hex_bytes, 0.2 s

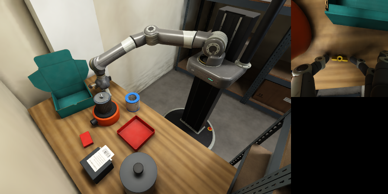R -297 786 780, 0 100 0, -60 0 80, 63, tips 0 -44 176, 30 121 161, 0 42 178, -30 124 158. Base. Camera 811, 0 72 70, 100 -1 0

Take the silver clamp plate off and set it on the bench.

8008017E18008008009468008008008008117F8800800800800800800800800800
